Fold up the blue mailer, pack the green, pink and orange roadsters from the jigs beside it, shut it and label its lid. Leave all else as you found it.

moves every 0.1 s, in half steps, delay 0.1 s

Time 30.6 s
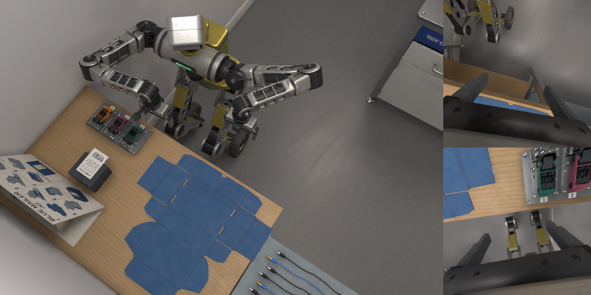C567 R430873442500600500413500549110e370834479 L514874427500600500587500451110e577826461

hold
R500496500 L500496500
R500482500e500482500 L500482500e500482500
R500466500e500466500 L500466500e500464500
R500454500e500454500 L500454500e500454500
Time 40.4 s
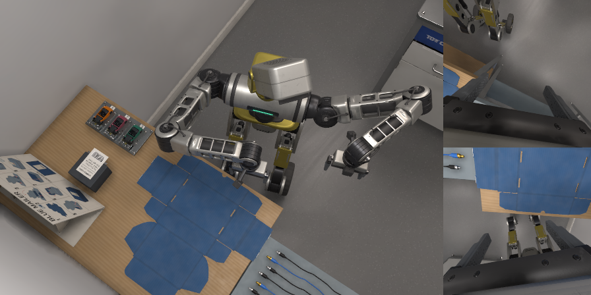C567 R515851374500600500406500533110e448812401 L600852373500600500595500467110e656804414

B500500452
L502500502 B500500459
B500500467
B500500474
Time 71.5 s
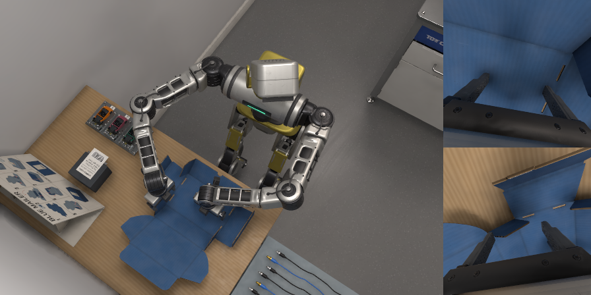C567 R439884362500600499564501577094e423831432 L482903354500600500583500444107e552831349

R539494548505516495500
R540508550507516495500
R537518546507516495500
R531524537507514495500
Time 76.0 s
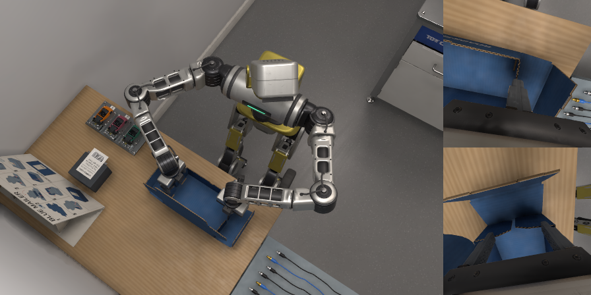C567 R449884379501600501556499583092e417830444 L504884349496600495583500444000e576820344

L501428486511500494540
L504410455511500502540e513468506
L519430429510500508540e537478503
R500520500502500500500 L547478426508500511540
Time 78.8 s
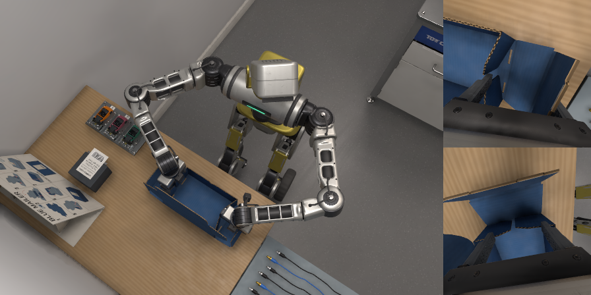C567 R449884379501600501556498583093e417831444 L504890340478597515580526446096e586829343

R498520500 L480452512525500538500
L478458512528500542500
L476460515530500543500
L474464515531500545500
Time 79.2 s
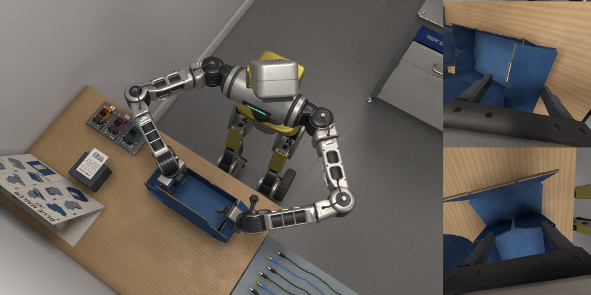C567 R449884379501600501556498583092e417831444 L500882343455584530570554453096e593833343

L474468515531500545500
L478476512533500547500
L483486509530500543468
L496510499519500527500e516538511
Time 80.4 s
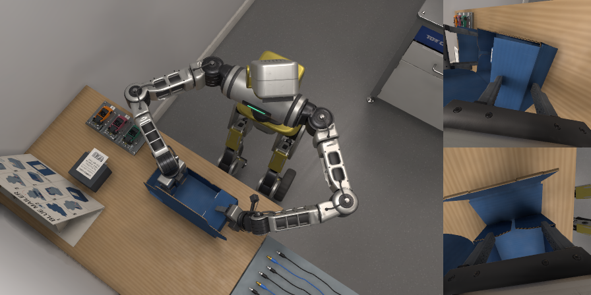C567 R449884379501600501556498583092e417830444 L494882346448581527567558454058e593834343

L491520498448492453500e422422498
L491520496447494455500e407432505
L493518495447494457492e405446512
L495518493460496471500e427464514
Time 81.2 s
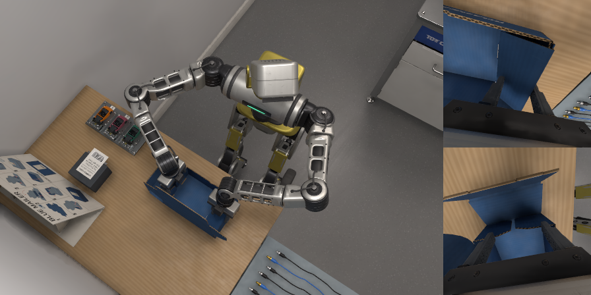C567 R449884379501600501556498583092e417831444 L493888344485596475583499445040e570818345

L504536491488500510486
L508542488
L509548492498500502483
L514550489502500498500
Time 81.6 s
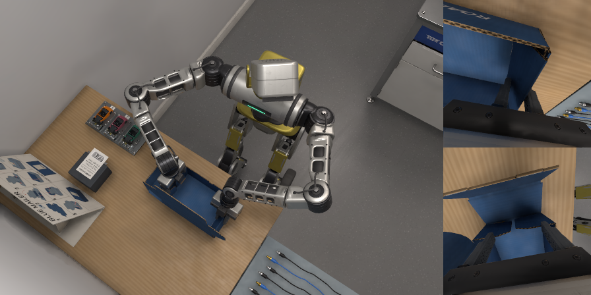C567 R449884379501600501556498583092e417830444 L494893342479592468583500444019e572820344

L511548492
L509540494504500497497
L509524494502498498500
hold
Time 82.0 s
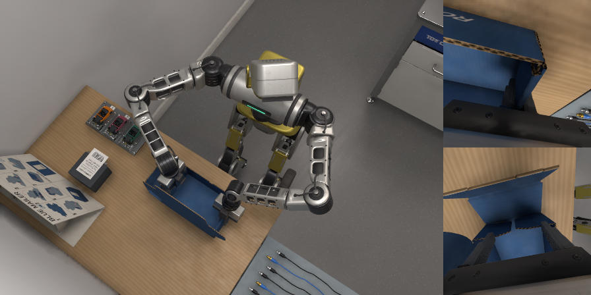C567 R449884379502600501556498583092e417830444 L495898341478592468583500444009e573823344

L507516495502498498497
hold
L507524495
L507534495
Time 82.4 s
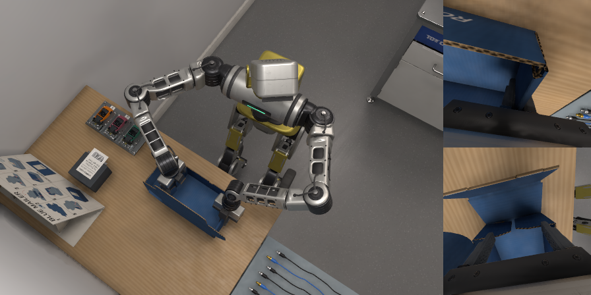C567 R449884379502600501556498583092e417830444 L495899341478592468583500444009e573823344

L509544496
L509548496
L509548496
L509546496506498497504
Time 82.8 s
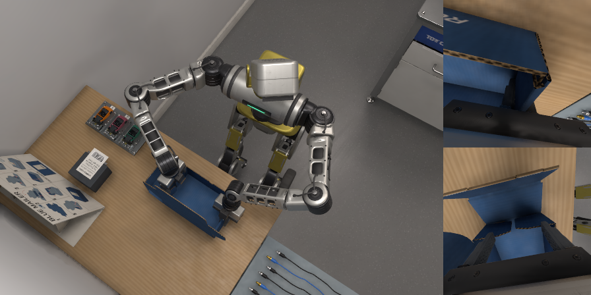C567 R449884379502600501556498583092e417830443 L495900341478592467583500444009e573824344

hold
hold
hold
hold
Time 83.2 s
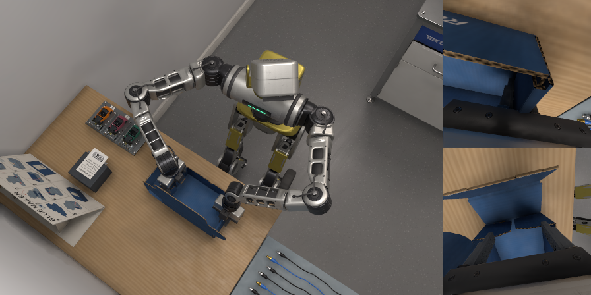C567 R449884379502600501556498583092e417830443 L495901341479593470583500444013e573825343

hold
hold
R493464495498478502503 L504526491496500501500
R489416494496454503500 L504518491
R479414498496432503500 L504516491
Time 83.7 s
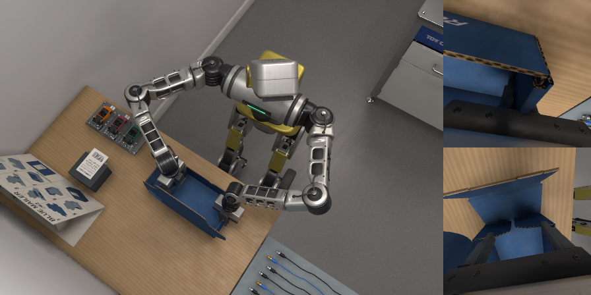C567 R449882380501600502551498586094e417830444 L496902341480594471583500444013e573825344

R471454507498416500500
R464476513500406500500
R464482515500404500500
R463488517498406498500
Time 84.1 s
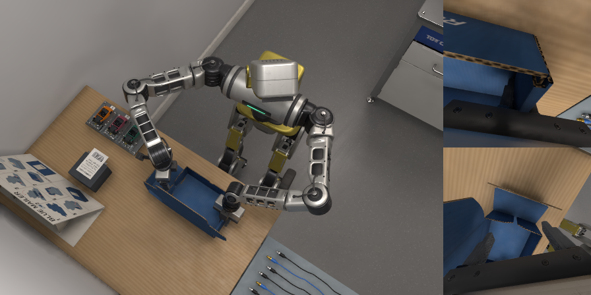C567 R442868381500600499486501599095e416825448 L496901341480593470583500444013e573825344

R461498521493406495500e486506545
R458508524490408492500e486510554
R460518524488414492500e488514553
R474548513493446495500
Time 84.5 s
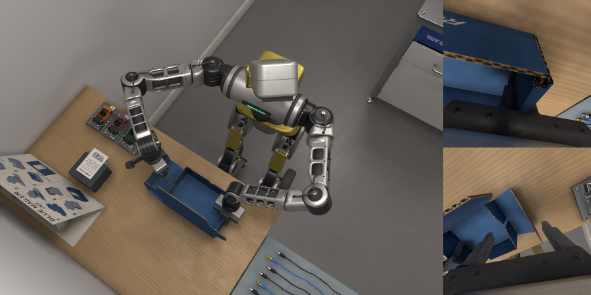C567 R434868386506600495427508568095e413828459 L496901341480593469583500444013e573825343

R493574503
R502590498502496502500
R501584496
R502554498
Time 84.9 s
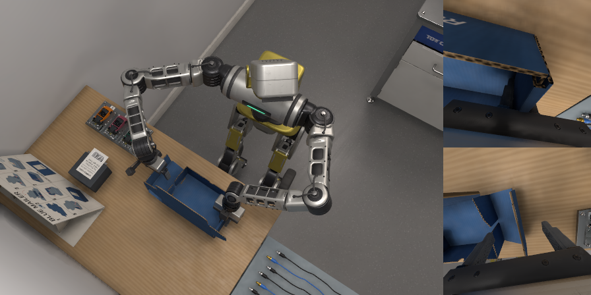C567 R432881388508600495417509555095e413832461 L496901341480593469583500444013e573825343

hold
R500502498
hold
hold
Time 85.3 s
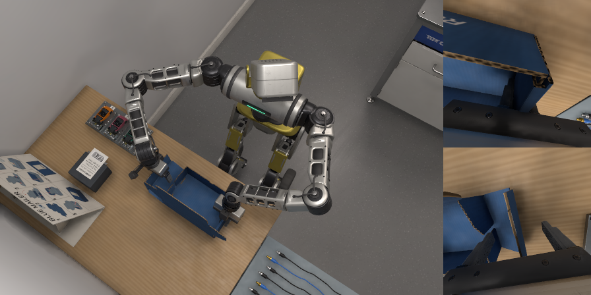C567 R432888388508600495417509555095e413835461 L496901341480593469583500444013e573825343

hold
R502500498
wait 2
R500500500
hold
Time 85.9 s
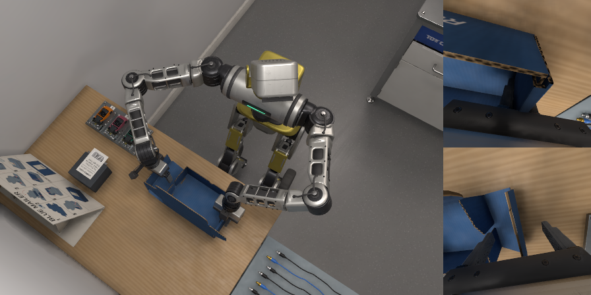C567 R432887388508600495417509555095e413835461 L496901341480593469583500444013e573825343

hold
R510526490
R523548481
R530550478
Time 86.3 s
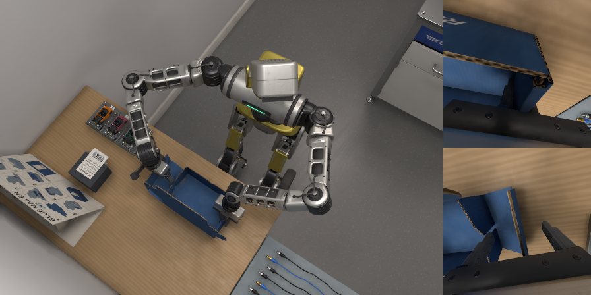C567 R434891387508600495417509555095e413835460 L496901341480593469583500444013e573825343

R530532478
R529510478497500494500
R529492480492500487500
R525472481486500478500
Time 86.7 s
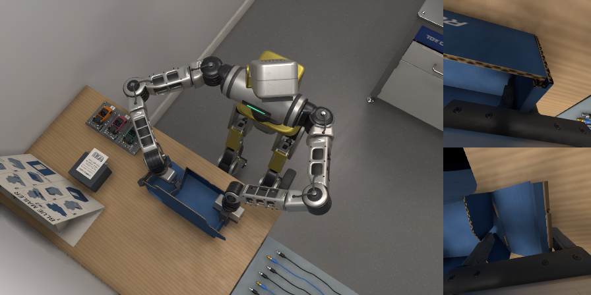C567 R440895382510599493417512555095e414838455 L496901341480593469583500444013e573825344

R521458484480500471500
R521452484475500464500
R519452484474500460500
R519456484474500458500
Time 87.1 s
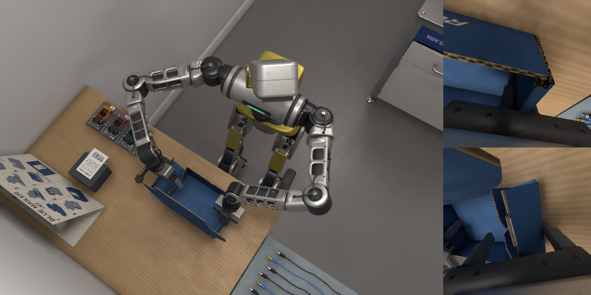C567 R445885379535591476425542550095e413840462 L496901341480593470583500444013e573825343

R521460484472500456500
R523464483469500455500e499516539
R523468481469500453500e502520530
R521474484469500453500e504528530
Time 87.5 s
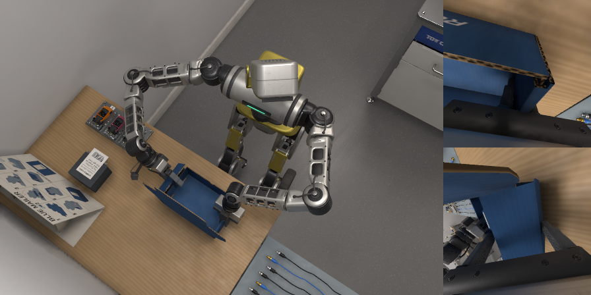C567 R449878376558571461441570540095e412842469 L496901341480593470583500444013e573825343

R516486487472500456469e505532526
R501508496482500471500
R491526504492500489468
R496522503
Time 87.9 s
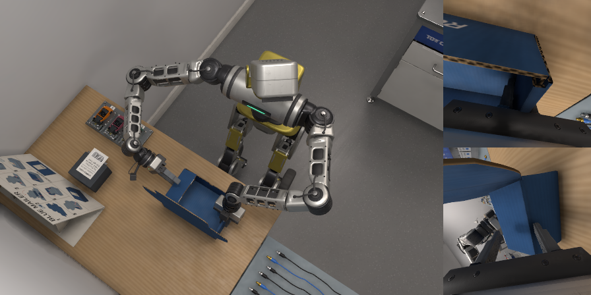C567 R451877375573547451461588526059e413848474 L496901341480593470583500444014e573825343

R500512498503500504500
R505510493515502524500
R508514490527506548500
R510516490532508561500
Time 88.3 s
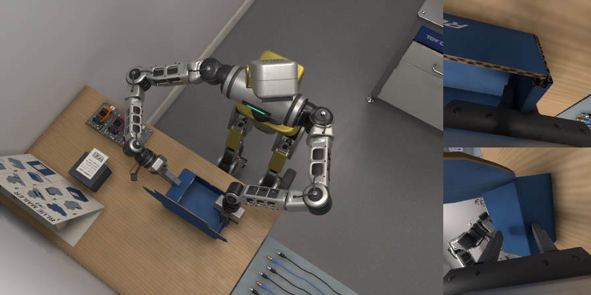C567 R451880375563563455447577535059e413845471 L496901341480593469583500444014e573825343

R506516489532508563500
R504518489530508564500
R500520490527508566500
R498520490523506569500
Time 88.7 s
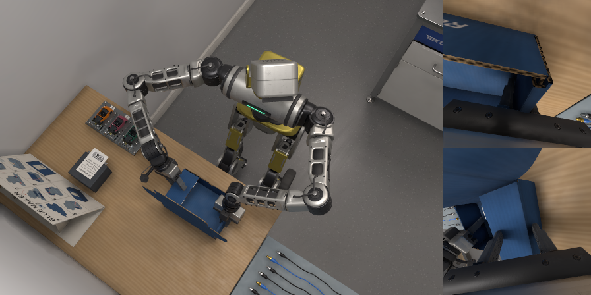C567 R453883373523592469422536551058e413837457 L496901341480593469583500444014e573825343

R498518490518506566492
R497518493511504549500e522476435
R497520493502502530500e514484465
R495524493497502515500e502502489
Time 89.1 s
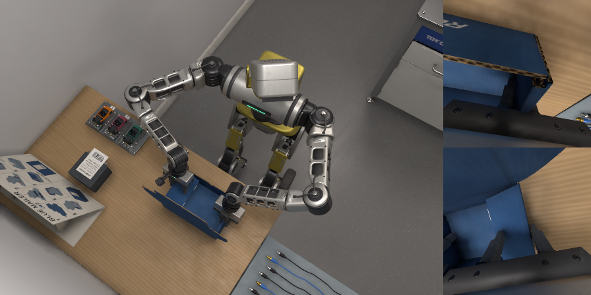C567 R452887372486596477417501555051e418832443 L496901340480593469583500444014e573825343

R493526495494500509485
R487528498489500508500
R492536500487498507490
R488544502491500504490
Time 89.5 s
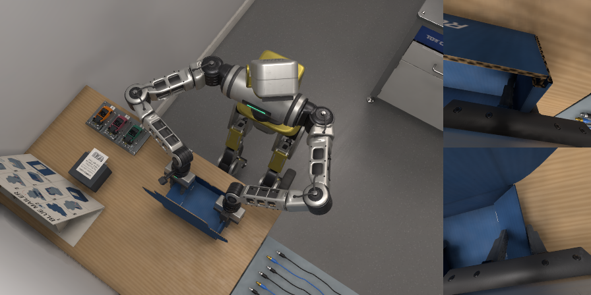C567 R449890372479594472417499556032e417833444 L496901340480593469583500445014e573825343

R491548504496500501490
R487546508502500498479
R485548509
R493544505
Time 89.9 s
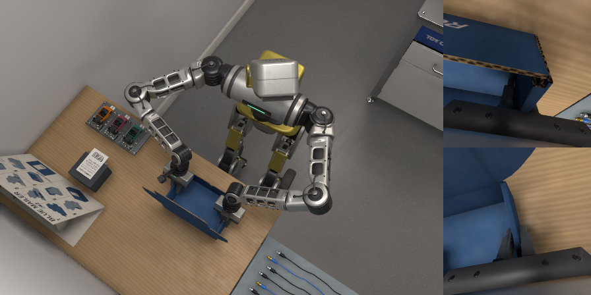C567 R447895373479592467417501555011e416836448 L496901340480593469583499445014e573825343

R496532503504502499500
hold
hold
R498524502
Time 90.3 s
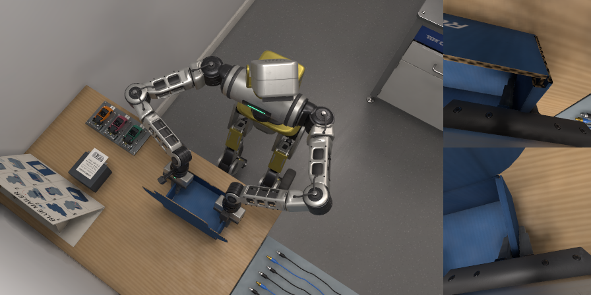C567 R447898373479592468416500555009e416838448 L496901340480593469583500445014e573825343

R498534502
R498542502
R498544502
R498544502
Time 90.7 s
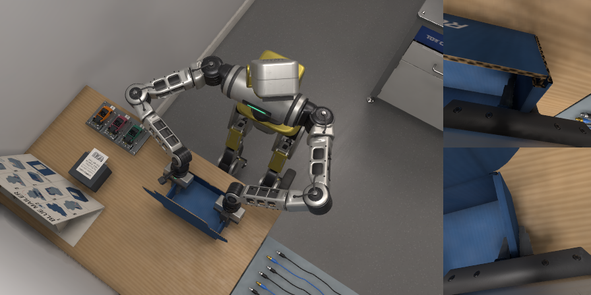C567 R447900373479592468417500555010e416839448 L496901340480593469583500445014e573825343

R496544503504500499503
R496540501502500500500
hold
hold
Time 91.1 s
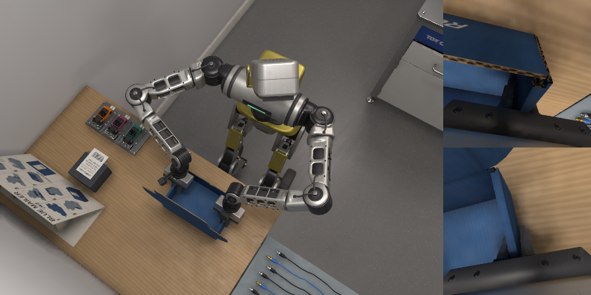C567 R447901374481593469417501555013e416839448 L496901340480593469583500445014e573825343

hold
hold
R494514499499502504517 L500506500498500502516
R494488501499502504527 L500488502498500502526
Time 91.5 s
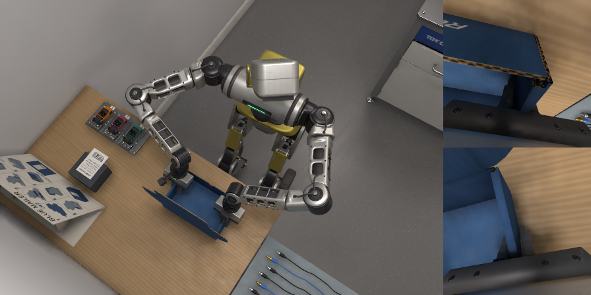C567 R447901374481594470417501555027e416839448 L496901340480593470583500445029e573825343

R501450508 L506452511
R512414518 L512414520
R517400525 L517400525
R512408530498506498532 L521408523502494502510e525444512
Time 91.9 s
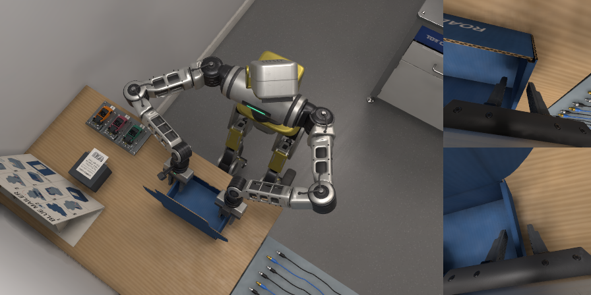C567 R448889376479593469417500556040e415835449 L498889343479593469583500445040e576820344

R488436545494540489500 L530432509510460508500
R465466564489576476500e487486563 L540454497519424517500
R453482574488596470500 L547468489524404522500
R449486577488602468500 L548470487525398524500
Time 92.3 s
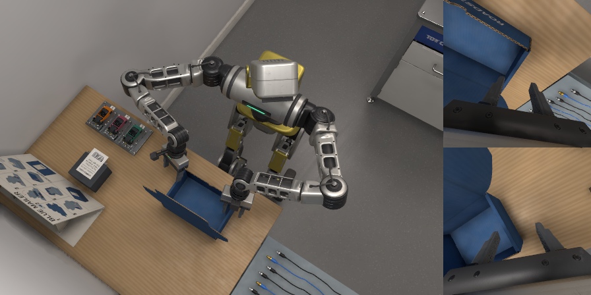C567 R445877387479594471444512582072e413829458 L505875344482594470597512479050e583811346

R451488576488604468500 L550474487525396524500
R451488574488604468500 L548472487525396524500
R450488572486602468500 L546472487525398524500e551496511
R450488570486600468500 L544472488525400524500e549496513
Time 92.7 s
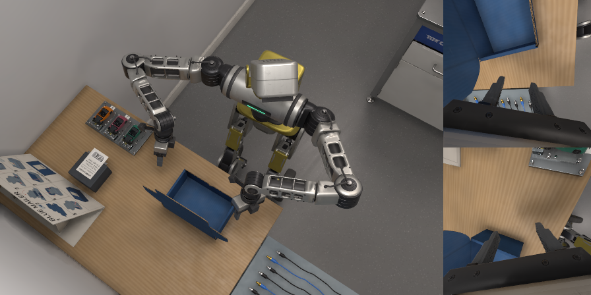C567 R434874403483596477520526595072e412830477 L516869342486596476580525554050e594811346

R449498563487594474500 L536478487530406521500e543502510
R447508553488586480500 L526484485536414518500
R444516547488580482500 L519490484538418517500
R444516547488580482500 L517490485538418517500
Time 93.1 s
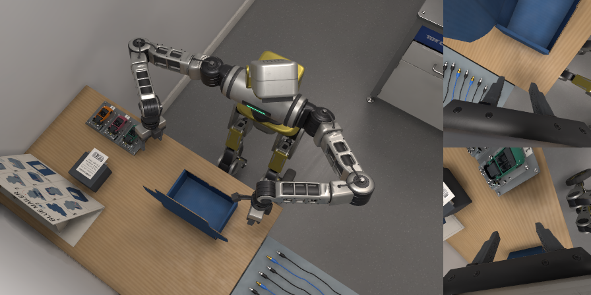C567 R423874416486596478578525557072e416832496 L523864339484598489524515596050e603811348

R444514549488582482500 L515488485538418517500
R446514547488580482500 L515488483538420517500
R444514547488580482500 L515488483538420519500e541510515
R446514547488580482500 L515486483538418519500
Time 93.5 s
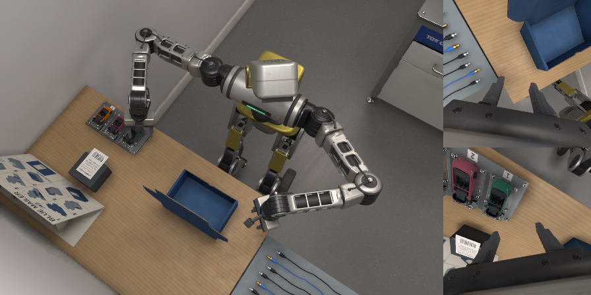C567 R409877428486597478599513493072e423832511 L527861335471595505458482589050e612815351

R446514547488580482500e523508534 L515484481538418517500e525506512
R447512544491576483500 L513486481535426516500e535512516
R466508527494548491500 L510492488523454512500
R490504510 L505498495509482504500
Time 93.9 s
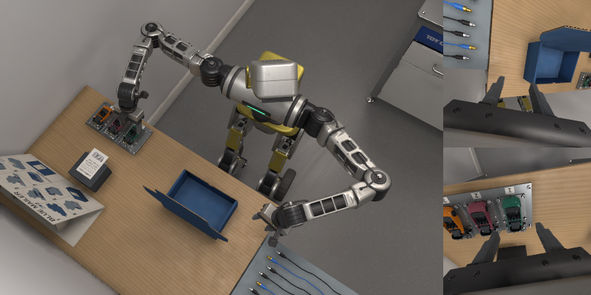C567 R400879436486597478585500447072e426833516 L529859332457590509426459553050e618817353

R500502500500502500500
R500500500
hold
R500500500
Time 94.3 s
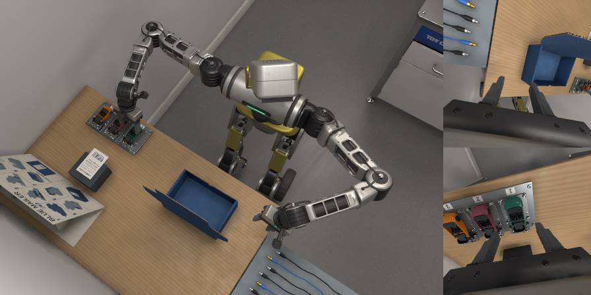C567 R399879436486597478583500445072e427833517 L529858331456589509424458550050e620818354

R500500500 L500500502
R500500502
hold
hold
hold
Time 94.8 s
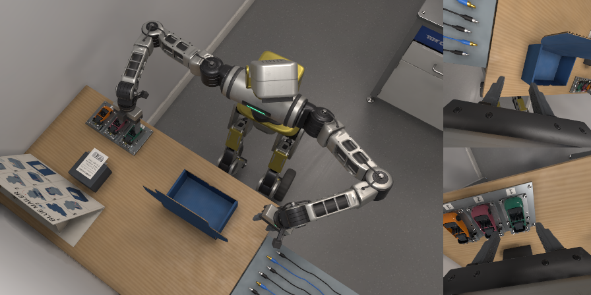C567 R399879436486597478583500445072e427833517 L529858332456589509425458550050e620818354

R501536496500496500500
R500566492500492500500
R501564494
R500544498
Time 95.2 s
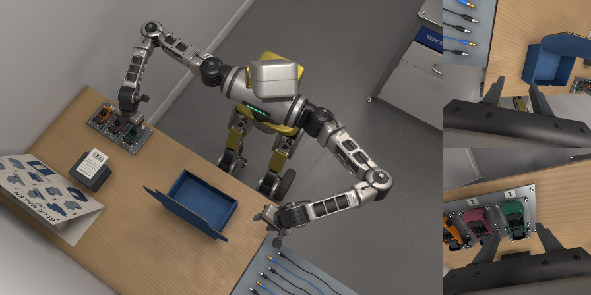C567 R399889435487597478585500448072e427833517 L529858332456589509424458550050e620818354

R502534500
R500530500
R500518500
R500506500
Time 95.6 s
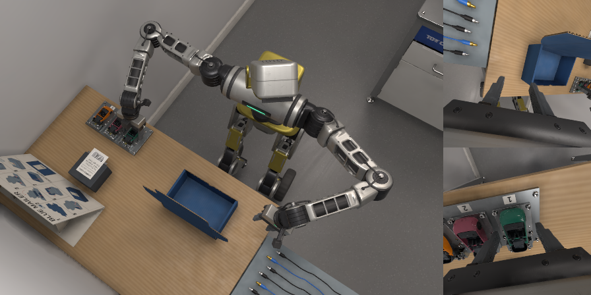C567 R400895435487597478585500448072e426833516 L529858332456589509424458550050e620818354

hold
R500500500500500500466
hold
hold
hold
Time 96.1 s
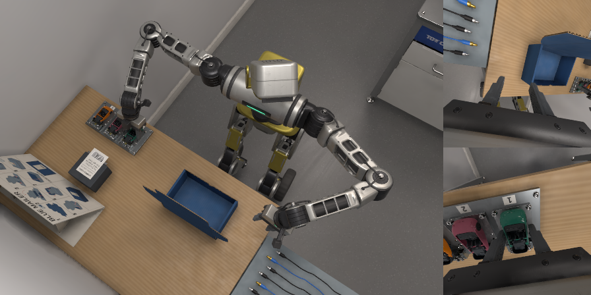C567 R400896435487597478585500448043e426833516 L529858332456589509425458550050e620818354

hold
R500500500500500500493
R500500500500500500504
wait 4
R502464500
R509430492
R539412460
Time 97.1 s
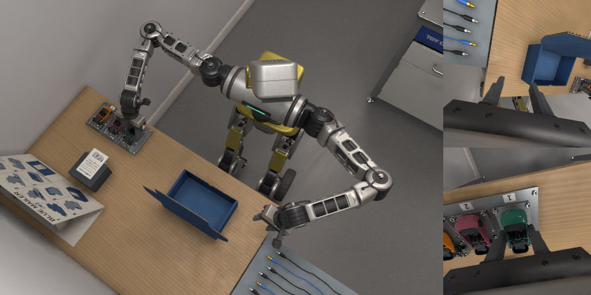C567 R400888435487597478585500448042e427833517 L529858332456589509425458550050e620818354

R571418424
R588444392
R591472375
R590488369e450488353 L500500500e500500500
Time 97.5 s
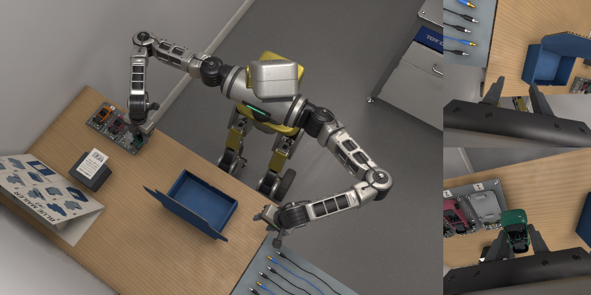C567 R415876418487597478585500448042e419832505 L529858332456589509424458550050e620818354

R587490368e467482345
R587486368498502500500
R592490373
R599496390
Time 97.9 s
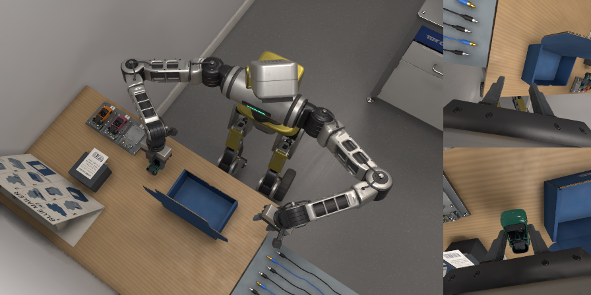C567 R433874390486597479585500447042e412830471 L529859332456589509424458550050e620818354

R607504411
R611506420e543488380
R612508422
R612506422
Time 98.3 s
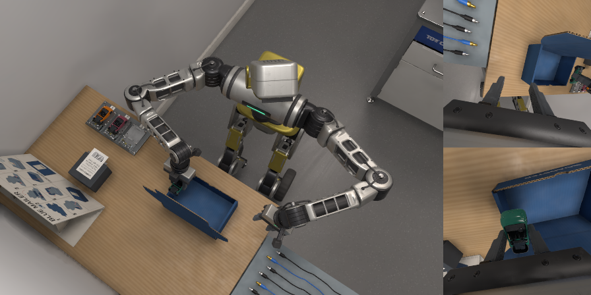C567 R459874368486597478585500447042e421827436 L529858332456589509424458550050e620818354

R612508424
R612508424
R605508430
R565504455
